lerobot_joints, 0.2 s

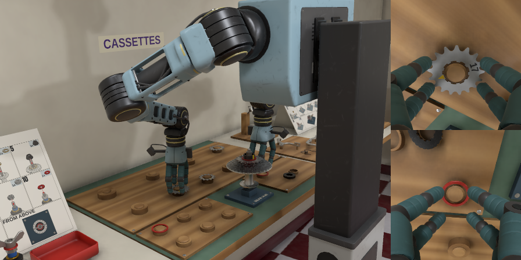R joints 62 63 -111 130 46 -66 -17, 283 -209 53, 0 0 -100, -11 99 0, 26, tips 19 -21 131, 19 21 131, -19 21 131, -19 -21 131. L joints 61 27 -99 93 -119 71 19, 413 71 31, 0 0 -100, 58 -82 0, 55, tips 18 35 131, 19 -36 131, -19 -35 131, -19 36 131. Torso joints 864. Base. Camera -427 887 530, 66 -71 -27, -74 -67 -4
{"right_j1.pos": 62.1, "right_j2.pos": 63.4, "right_j3.pos": -111.2, "right_j4.pos": 130.3, "right_j5.pos": 46.4, "right_j6.pos": -66.0, "right_j7.pos": -16.8, "right_grip.pos": 23, "right_thumb_x.pos": 18.8, "right_thumb_y.pos": -20.9, "right_thumb_z.pos": 131.1, "right_index_x.pos": 18.6, "right_index_y.pos": 21.1, "right_index_z.pos": 131.1, "right_middle_x.pos": -18.6, "right_middle_y.pos": 21.5, "right_middle_z.pos": 131.1, "right_ring_x.pos": -18.6, "right_ring_y.pos": -21.1, "right_ring_z.pos": 131.1, "left_j1.pos": 61.3, "left_j2.pos": 27.0, "left_j3.pos": -98.9, "left_j4.pos": 93.4, "left_j5.pos": -119.1, "left_j6.pos": 70.9, "left_j7.pos": 18.8, "left_grip.pos": 49, "left_thumb_x.pos": 18.5, "left_thumb_y.pos": 35.4, "left_thumb_z.pos": 130.7, "left_index_x.pos": 18.6, "left_index_y.pos": -35.6, "left_index_z.pos": 130.9, "left_middle_x.pos": -18.6, "left_middle_y.pos": -35.4, "left_middle_z.pos": 130.8, "left_ring_x.pos": -18.6, "left_ring_y.pos": 35.6, "left_ring_z.pos": 131.1, "t1.pos": 863.6, "forward.pos": 0.0, "left.pos": 0.0, "turn_left.pos": 0.0}

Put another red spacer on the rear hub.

{"right_j1.pos": 62.1, "right_j2.pos": 63.4, "right_j3.pos": -111.2, "right_j4.pos": 130.4, "right_j5.pos": 46.4, "right_j6.pos": -66.0, "right_j7.pos": -16.8, "right_grip.pos": 23, "right_thumb_x.pos": 18.8, "right_thumb_y.pos": -20.9, "right_thumb_z.pos": 131.6, "right_index_x.pos": 18.6, "right_index_y.pos": 21.4, "right_index_z.pos": 131.4, "right_middle_x.pos": -18.6, "right_middle_y.pos": 21.7, "right_middle_z.pos": 131.4, "right_ring_x.pos": -18.6, "right_ring_y.pos": -21.0, "right_ring_z.pos": 131.7, "left_j1.pos": 61.2, "left_j2.pos": 27.0, "left_j3.pos": -98.9, "left_j4.pos": 93.5, "left_j5.pos": -119.2, "left_j6.pos": 70.8, "left_j7.pos": 18.8, "left_grip.pos": 43, "left_thumb_x.pos": 18.5, "left_thumb_y.pos": 29.4, "left_thumb_z.pos": 130.7, "left_index_x.pos": 18.6, "left_index_y.pos": -29.6, "left_index_z.pos": 130.9, "left_middle_x.pos": -18.6, "left_middle_y.pos": -29.4, "left_middle_z.pos": 130.8, "left_ring_x.pos": -18.6, "left_ring_y.pos": 29.6, "left_ring_z.pos": 131.1, "t1.pos": 863.6, "forward.pos": -0.1, "left.pos": 0.0, "turn_left.pos": 0.0}
